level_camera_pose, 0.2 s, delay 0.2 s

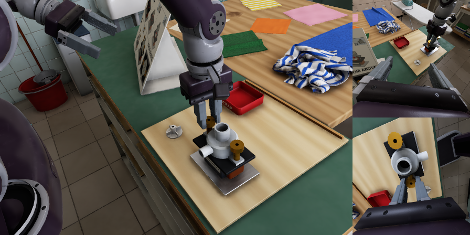R 20 387 434, 0 100 -1, -92 -1 -40, 24. L -214 246 604, 82 56 -14, -23 8 -97, 94. Base. Camera 1393, -9 65 76, 99 14 0
R505597359500600499408499460024 L447561401582556486477508403094 B500500500

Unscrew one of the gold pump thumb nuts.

R505597359499600500476500403000 L446561401
